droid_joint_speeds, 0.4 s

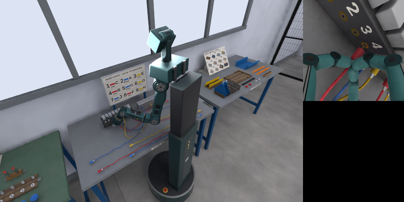R joints -38 5 110 3 -78 109, 464 205 45, 59 -25 -77, 2 -95 32, 3, tips 0 -12 136, 6 3 134, -9 5 137. Torso joints 717. Base. Camera -491 653 1030, 57 -55 -62, -73 -68 -8

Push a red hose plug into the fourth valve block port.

[0.06, 0.05, -0.07, 0.04, 0.01, -0.05, 1.00, 0.000, 0.000, 0.000, 0.000, 0.000, 0.000, 0.000, 0.000, 0.000, 0.000, 0.000, 0.000, 0.000]
